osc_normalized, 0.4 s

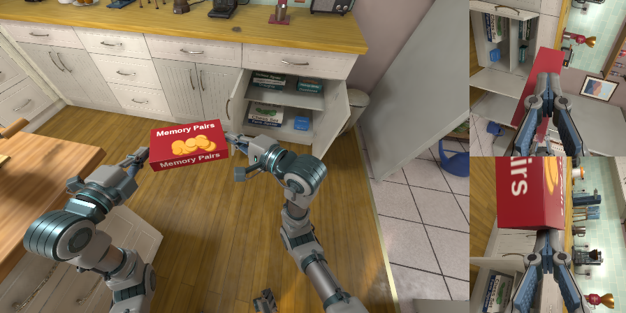R 648 -100 570, 83 51 -20, 25 -1 97, 0. L 649 127 574, 85 -48 -22, 25 0 97, 0. Base. Head -15 53. Camera 319 -23 937, 58 -15 -80, -26 -97 0

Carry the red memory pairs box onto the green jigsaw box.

[0.000, 0.003, 0.000, 0.000, 0.000, 0.000, 1.00, 0.000, 0.003, 0.000, 0.000, 0.000, 0.000, 1.00, 0.013, -0.056, -0.093, 0.000, 0.000]
